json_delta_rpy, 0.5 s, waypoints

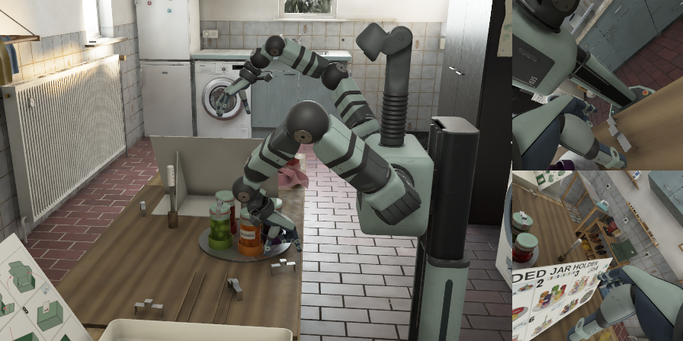R 525 -351 342, 0 0 -100, 90 43 0, 81, tips 13 -10 103, 18 89 104, 3 90 105, -11 90 102. L 332 133 80, 0 0 -100, 94 34 0, 55, tips 13 7 104, 13 -85 105, 5 -36 62, -8 -34 55. Base. Camera 277 1408 720, 9 -95 -31, -100 -10 0

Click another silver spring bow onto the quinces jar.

{"right": {"thumb": {"thumb_x": 0.0, "thumb_y": 0.1, "thumb_z": 0.0}, "index": {"index_x": 0.0, "index_y": -0.1, "index_z": 0.0}}, "left": {"position": {"x": -0.2, "y": -1.7, "z": -41.2}, "rotation": {"roll": -0.4, "pitch": -0.1, "yaw": -0.5}, "thumb": {"thumb_x": -0.3, "thumb_y": 0.8, "thumb_z": 0.1}, "index": {"index_x": 0.1, "index_y": -0.7, "index_z": 0.0}, "middle": {"middle_x": 0.0, "middle_y": 0.0, "middle_z": -0.5}, "ring": {"ring_x": 0.0, "ring_y": 0.0, "ring_z": 0.1}}, "base": {"forward": 0.0, "left": -0.2, "turn_left": 0.0}}
